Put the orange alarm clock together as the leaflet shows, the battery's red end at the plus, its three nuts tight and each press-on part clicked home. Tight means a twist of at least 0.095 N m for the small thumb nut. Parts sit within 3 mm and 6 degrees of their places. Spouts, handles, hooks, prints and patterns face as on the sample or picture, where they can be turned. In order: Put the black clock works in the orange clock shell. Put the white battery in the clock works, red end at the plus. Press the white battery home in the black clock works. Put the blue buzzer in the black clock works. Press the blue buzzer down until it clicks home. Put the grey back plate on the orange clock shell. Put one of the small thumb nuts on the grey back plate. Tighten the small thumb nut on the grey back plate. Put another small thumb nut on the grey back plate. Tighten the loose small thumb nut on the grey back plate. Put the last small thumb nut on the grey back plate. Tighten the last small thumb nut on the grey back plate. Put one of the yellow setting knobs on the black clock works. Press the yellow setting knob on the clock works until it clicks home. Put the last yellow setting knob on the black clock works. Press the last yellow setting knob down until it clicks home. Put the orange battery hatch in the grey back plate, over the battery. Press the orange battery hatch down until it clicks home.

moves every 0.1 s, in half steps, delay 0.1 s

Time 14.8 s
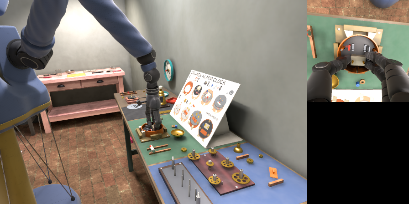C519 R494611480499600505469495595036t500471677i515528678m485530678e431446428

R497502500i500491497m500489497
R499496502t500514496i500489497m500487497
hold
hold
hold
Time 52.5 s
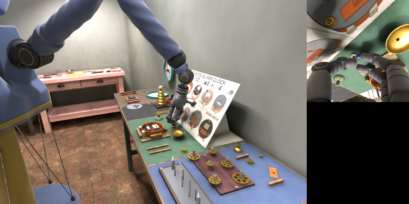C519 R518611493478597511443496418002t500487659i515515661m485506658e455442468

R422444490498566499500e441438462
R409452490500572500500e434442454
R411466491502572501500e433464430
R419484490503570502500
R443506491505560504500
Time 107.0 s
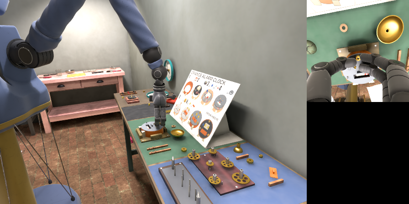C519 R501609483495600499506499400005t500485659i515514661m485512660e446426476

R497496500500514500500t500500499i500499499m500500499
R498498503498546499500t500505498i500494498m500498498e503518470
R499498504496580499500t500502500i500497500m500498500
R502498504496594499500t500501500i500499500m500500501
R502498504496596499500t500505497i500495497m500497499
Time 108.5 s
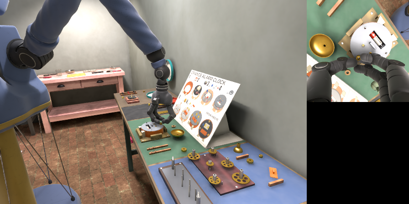C519 R504609484495600499424497565000t500487659i515515661m485500656e442442445

R501500493494598501500
R499500494493598499500
R498498496494584498500
R497498498497548500500
Rt500514492i500484492
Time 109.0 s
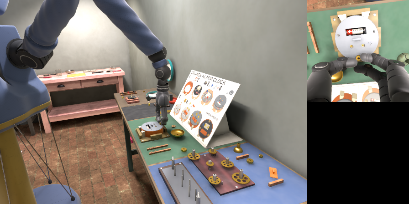C519 R505609483495600499498501600000t500487659i515515661m485500656e441448437

hold
hold
R497500500
R497500500498508499500
R497500498498528499500
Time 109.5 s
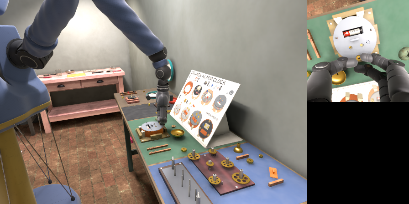C519 R505609483494600499503502600000t500488659i515515662m485500657e441448437

R497500498498540499500
R497500498498528499500
hold
hold
R497500500498502499500
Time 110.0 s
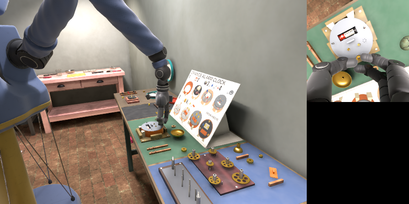C519 R505609482495600499522502597000t500488659i515515662m485500657e440449435

R497500500498508499500t500516489i500481489m500494496
R498500499498522499500i500480489
R497500498497532500500t500517488
R498500499498524499500
R497500500
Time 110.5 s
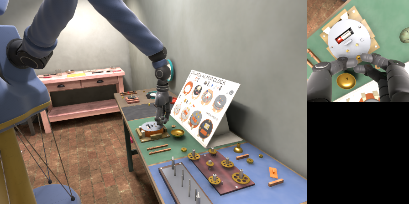C519 R505609482495600499540503592000t500488659i515515662m485500656e440451433

hold
hold
R496500499497534500500
R494500498494564501500
R496500499497546500500
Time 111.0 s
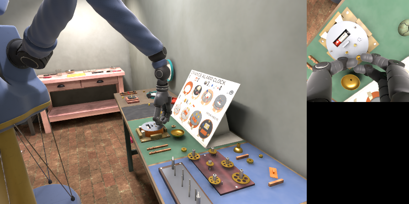C519 R504609482495600498561505579000t500488659i515515662m485500656e439453431

R497500500
hold
hold
R499498502
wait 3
R497498500500498500500t500510493i500487493m500496497
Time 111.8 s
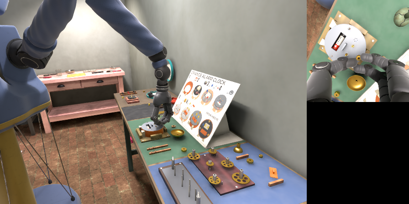C519 R504609481495600499566504575000t500488660i515515662m485500656e439453430

R497500500500496500500t500502499i500497499m500499500
R497500500500496500500t500499500i500501500m500501500
R499500502500494500500t500497500i500503500m500503500
R499500502498494499500t500496500i500504500m500504500
R499494502498496499500t500494500i500506500m500510501
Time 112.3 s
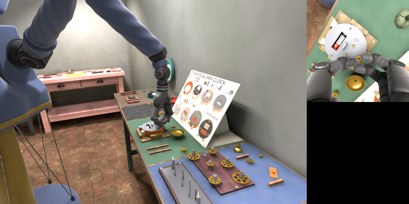C519 R504609482495600498562504578002t500485660i515517662m485502657e439453431

R496478505500498500500t500496499i500502499m500513502
R491464511i500498499m500511502
R480468535i500497499m500507502
R468478561m500504502
R460488581498502499500
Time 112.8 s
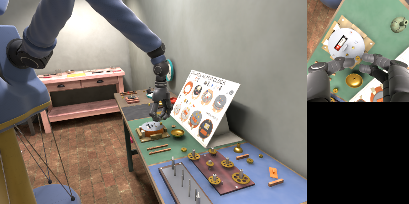C519 R501604487495600499561504579013t500481659i515518661m485515659e438450432

R455492594
R450496600t500501500
R449498602501502498500
R449498602500502497500
R450496603
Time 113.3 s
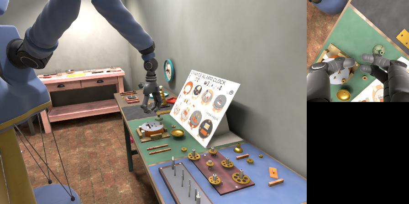C519 R489603513497600498563504578013t500482659i515518661m485516660e446455438

R451498606500502500500
R452498604500502500500e555554543
R453498603500502497500e556560546
R455496604e557566554
R455496604
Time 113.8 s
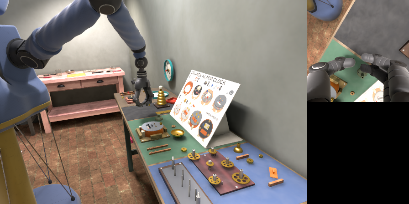C519 R476603543499600497564503577012t500482658i515517661m485516660e461470451

R456494603498502499500
R458494597
R461492593500502497500
R470492568
R482494537
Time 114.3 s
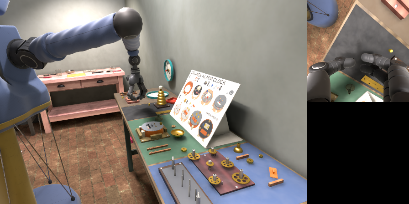C519 R465601571500600496566503575012t500482658i515517661m485516660e475494470

R488494519
R491494515e506506515
R491496518e505494519
R491498518e505492519
R489496517e504492518
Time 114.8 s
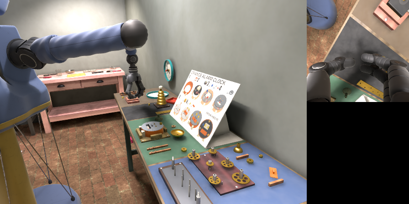C519 R463601576500600496565503576012t500482658i515517661m485516660e477497476

R491494515e502492520
R491496515e502490520
R491496518501502498500e504492518
R491496518e503492515
R489496517e502492520
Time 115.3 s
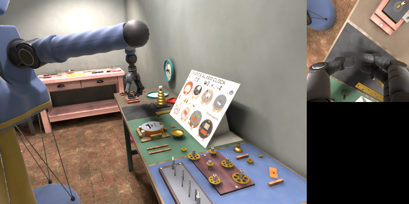C519 R461601581501600496566502575012t500482658i515517661m485516660e479497481

R489494517e502488524
R490494520e502482524
R491494518e500472520
R491494518
R491494518
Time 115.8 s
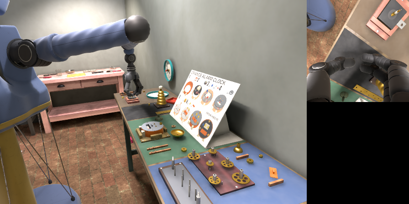C519 R459600586501600496566502575012t500482658i515517661m485516660e479488488

R491494518e496464525
R491494518e495460526
R491494518501502498500e496466525
R492496517e495472526
R491494515500500500500
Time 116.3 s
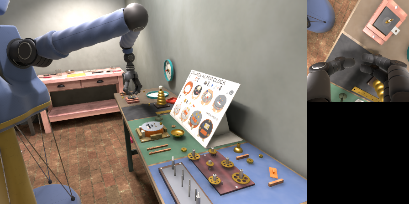C519 R457600591502600496566502575012t500482658i515517661m485516660e477475497

R489494517
R485492532
R479490550501502498500
R473490560
R470490571
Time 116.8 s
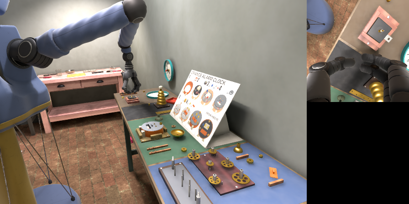C519 R453599601503600495567502574012t500482658i515517661m485516660e475464513

R465490584501502498500
R461494596
R459500602
R458512599501502498500
R461530593
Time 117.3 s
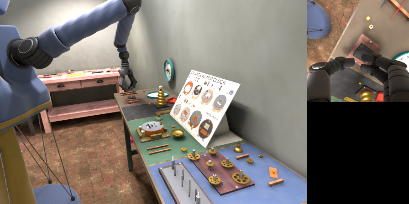C519 R443599627504600494568501574012t500482658i515517661m485516660e466454546

R469544580e484530596
R480554552503502500500e497550569
R489556527e503546545
R495546509503500500500e504536528
R498528503e505526514
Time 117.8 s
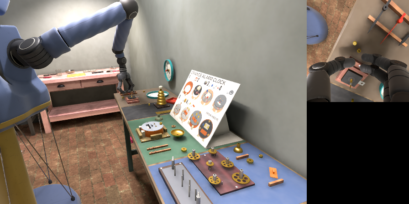C519 R436613643505600494569501573012t500482658i515517661m485516660e463461566

R498512499
hold
hold
hold
R497500500
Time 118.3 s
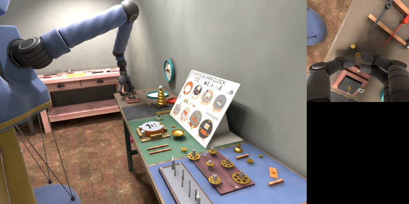C519 R436616643505600495569501573012t500482658i515517661m485516660e463463566

R496504499
R496506499
R496508499501500498500
R497508498
R497508498
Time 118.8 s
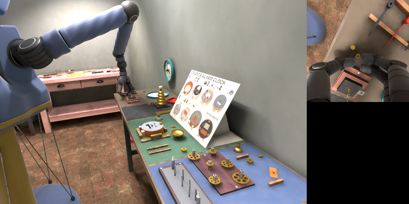C519 R436619643505600495569500573012t500482658i515517661m485516660e463464567

R498506499
R498506499
R498508499
R498508499
R498506499
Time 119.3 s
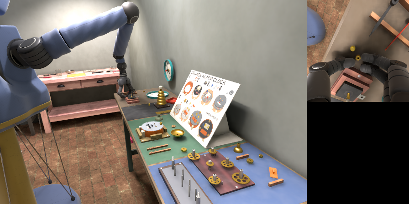C519 R436622643505600495569500573012t500482658i515517661m485516660e463466568

R498506499
hold
R497494498
Ri500500501
hold
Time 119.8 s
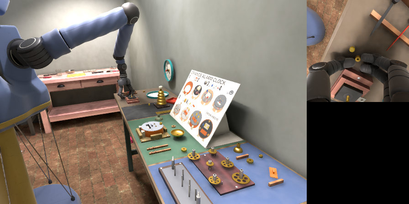C519 R436622643505600495569500573012t500482658i515517660m485516660e464466568

hold
hold
hold
R496494499500496500500t500505500i500495500m500495500
R496492499500494500500
Ri500495500m500495500
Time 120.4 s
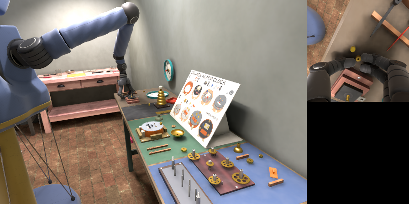C519 R436622643505600495567500574006t500485659i515514661m485513660e463466568

Rt500499500i500499500m500495500
Rm500495500
Rt500500499i500498498m500500499
Rt500503498i500496498m500500499
Rt500505497i500495497m500499498
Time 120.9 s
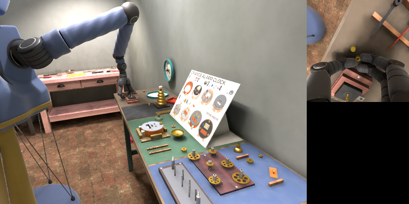C519 R436622643505600495567500575004t500485658i515514660m485510659e463465568

Rt500506497
Rm500498499
R498494499t500505498i500494497
R498478499i500493497
R498458496500496500500m500499500
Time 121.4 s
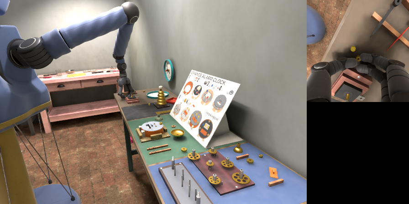C519 R436620643505600495567500575002t500486658i515514661m485508658e463465567

R498438486500476500500
R501426473499454502500
R508424448496440505500
R514434423495432504500
R519454403495424504500
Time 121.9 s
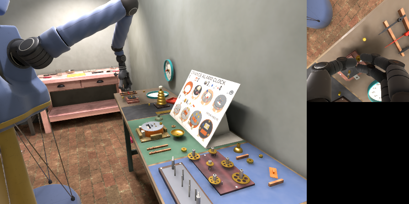C519 R438602632505600496528502596002t500486658i515514661m485507658e465453549

R521472395494418505500
R521486395494418505500
R519496401496420505500e524524394
R517498409496426505500e522530400
R518498418495432504500e516528414
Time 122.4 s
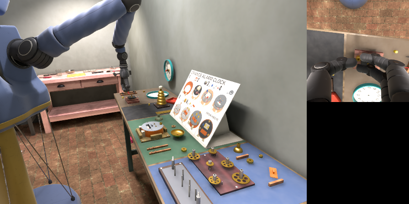C519 R444598605502600497453504588002t500486658i515514661m485507658e471456518

R516498424496434502500e510526422
R514500430496438502500
R514500433496440502500e496500436
R516500437498442503500e476454459
R517496435498442503500e471446462
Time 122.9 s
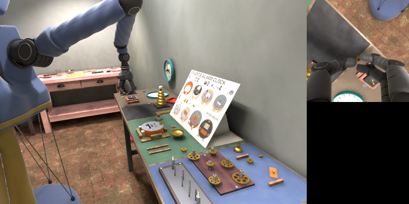C519 R449599585500600496411502546002t500486658i515514661m485507658e470456498

R520496432498438503500t500505498i500492496m500499500e476468449
R522498429498432503500
R522498426499430504500
R523498424499428504500
R526498421500426503500
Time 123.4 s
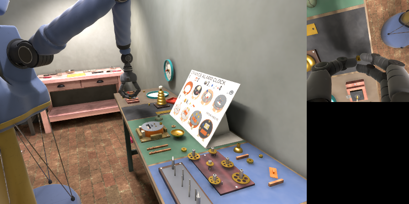C519 R456599566499600495401498483001t500486659i515515661m485506658e462446483

R526498421500424503500e462456461
R526498421499424504500
R528498421499424504500
R528498421500426503500
R527498420500426503500
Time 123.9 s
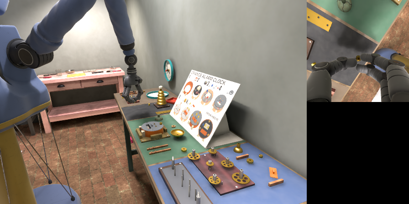C519 R464599544498600495438495422001t500486659i515515661m485506658e451434472

R524498420501426506500
R525498418501426506500
R527498417502426504500
R527496412502426504500
R526496411502430504500
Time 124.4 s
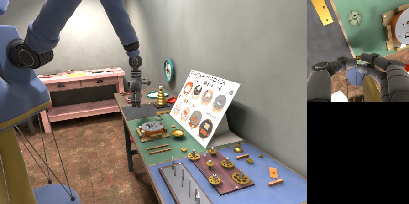C519 R472599520496600494504495400001t500486659i515515661m485506658e441426465

R527498410502430504500
R529500404502428504500
R529502404502428504500
R526506411503432502500
R521510428503442502500e505498514
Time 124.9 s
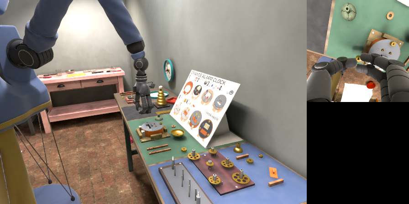C519 R480600495496600495566499425001t500486659i515515661m485506658e435420463

R514514450499468502500e518502529
R508516473498490499500e522512520
R503510490e517514508
hold
hold
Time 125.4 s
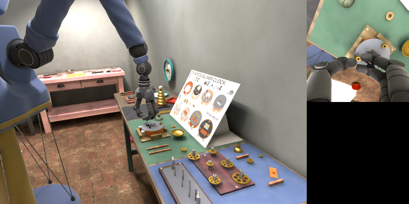C519 R483604487496600494576500435001t500486659i515515661m485506658e437420467

hold
hold
hold
R499500502
hold
hold
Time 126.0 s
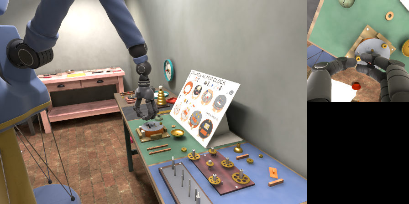C519 R483604488496600494576499435001t500486659i515515661m485506658e437420467

R498498499
R500506503497500500500
R502516507
R504518505498500499500
R500514500498500499500
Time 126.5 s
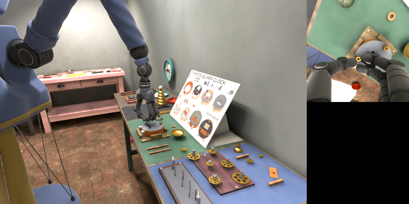C519 R484607488496600493576498435001t500486659i515515661m485506658e440423468

R496506499
hold
hold
hold
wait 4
R496498499499538494500
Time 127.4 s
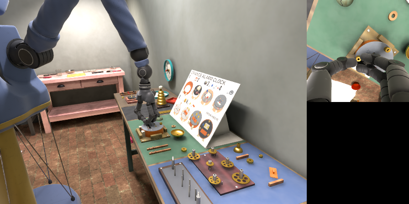C519 R483609488496600492576498435001t500487659i515514661m485506658e441424468

R493500502497578488500
R494500505498588486500
R497500508499588484500
R497498508501590486500
R498498506504590485500
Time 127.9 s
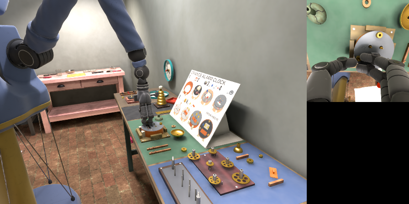C519 R483609490502600492514492401001t500487659i515515661m485506658e439426460

R501498506504588485500
R501498506503588487500e505524471
R501498506505592491500
R501498506506592492500i500491495
R502498504506592492500
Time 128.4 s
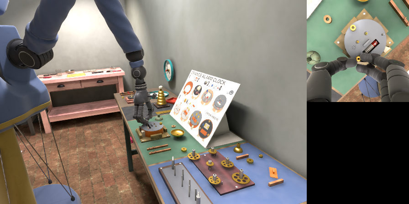C519 R483609491507599492432499427001t500487659i515514661m485506658e439431452

R504498505506594492500
R505498504506594492500
R506498502507592491500
R504496501507594491500
R506496499508594493500
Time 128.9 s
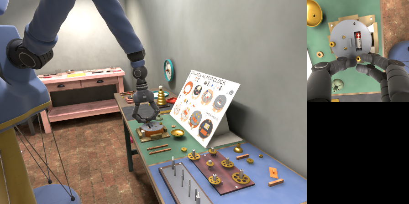C519 R485609491508599491401508508001t500486659i515514661m485506658e438435446

R504498498508596493500e502530471
R504498495506598492500
R504496495506596492500
R502498494507596491500
R501498493507598491500
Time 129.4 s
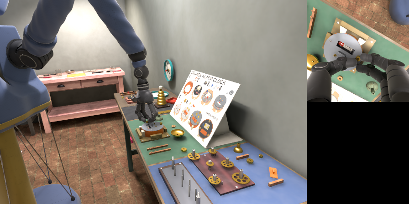C519 R486609491507599491448511585001t500486659i515514661m485506658e437441439

R501496493508596493500
R498498493508594493500
R498498493506594492500e501526476
R495498494506594492500
R494498495506592492500
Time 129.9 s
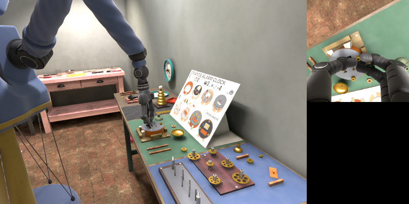C519 R487609489508599492538505593001t500486659i515514661m485506658e435446432

R492498497508592493500
R492498497508594493500
R491498498506594492500e500528480
R491498498506594492500
R492498501508590493500
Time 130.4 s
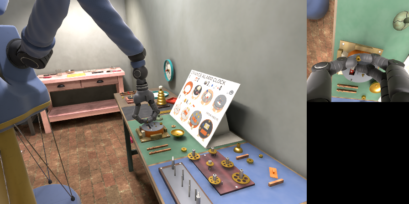C519 R485609487508599492596495528001t500487659i515514661m485506658e433451426

R494498501504560495500
R497498500501524498500
hold
hold
R499496502500496500500t500503499i500494497
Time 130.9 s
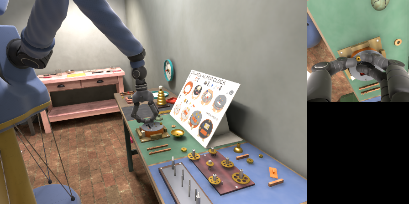C519 R484609487507599492599492492001t500487658i515514661m485506658e433452425

R499496502500488500500t500501500i500499500
R502496501496456502500t500499500i500501500m500501500
R504496501494422505500t500497500i500503500m500503500
R506498502492410507500t500496500i500504500m500505500e512490520
R505498504494408508500t500496500m500507501
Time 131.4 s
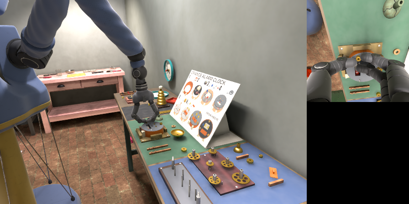C519 R485609487508599491591496542006t500484659i515517661m485508658e434449428

R504498505494408508500i500501499m500507501
R502496504492408507500m500506502
R501496506492406507500i500499499m500504501e512492520
R502498507492406507500
R501498506494404508500
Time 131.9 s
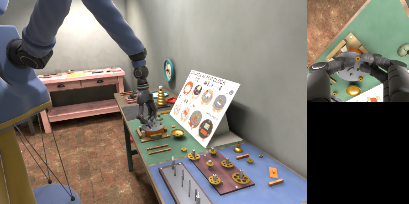C519 R487609489508599491523507597013t500482659i515518661m485516660e436444434

R499498507494404508500
R497498508492404507500
R497498508492404507500
R495498506494404508500
R495498506494404508500e508492519
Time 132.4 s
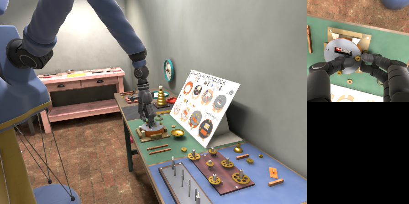C519 R487609491507599491443511581013t500482659i515517661m485517660e438439441

R492498504494404508500
R492498504494404508500
R493496502492404507500
R493496502494406505500
R492498501495406506500
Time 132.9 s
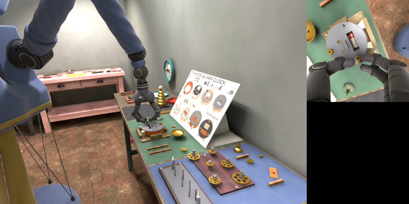C519 R485609492507599491400507502013t500482659i515517661m485517660e438434448

R491498498494408508500
R492496497492408507500e508492519
R492496497492406507500
R492498497494408508500
R494498495494408508500
